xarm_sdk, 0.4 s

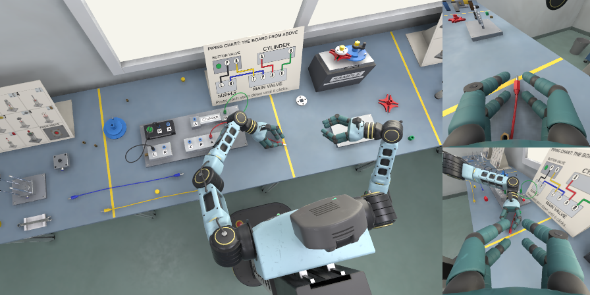R 400 -239 210, 40 79 -46, 89 -45 0, 18, tips 19 -17 131, 19 17 132, -19 17 131, -19 -17 131. L 441 -92 29, -45 -77 -46, -86 50 0, 18, tips 19 17 131, 19 -17 131, -19 -17 131, -19 17 131. Base. Camera 112 247 1302, 27 -7 -96, -22 -97 0
right.set_servo_cartesian([399.6, -238.7, 210.3, -179.5, -62.7, 62.8])
right.set_gripper_position(136)
right.move_thumb(18.6, -17.2, 131.2)
right.move_index(18.6, 16.9, 131.5)
right.move_middle(-18.6, 17.3, 131.2)
right.move_ring(-18.6, -17.4, 131.0)
left.set_servo_cartesian([441.1, -91.9, 28.7, -179.6, -62.9, -120.6])
left.set_gripper_position(137)
left.move_thumb(18.6, 17.0, 131.2)
left.move_index(18.6, -17.2, 131.2)
left.move_middle(-18.6, -17.4, 131.1)
left.move_ring(-18.6, 17.3, 130.9)
base.move(0.0, 0.0, 0.0)

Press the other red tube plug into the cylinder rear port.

right.set_servo_cartesian([399.5, -238.5, 210.4, -179.5, -62.7, 62.8])
right.set_gripper_position(138)
right.move_thumb(18.6, -17.4, 131.2)
right.move_index(18.6, 17.0, 131.5)
right.move_middle(-18.6, 17.2, 131.2)
right.move_ring(-18.6, -18.4, 130.9)
left.set_servo_cartesian([440.5, -91.3, 26.0, -179.6, -62.7, -120.5])
left.set_gripper_position(63)
left.move_thumb(18.6, 12.0, 131.2)
left.move_index(18.6, -12.2, 131.2)
left.move_middle(-18.6, -12.4, 131.1)
left.move_ring(-18.6, 12.3, 130.9)
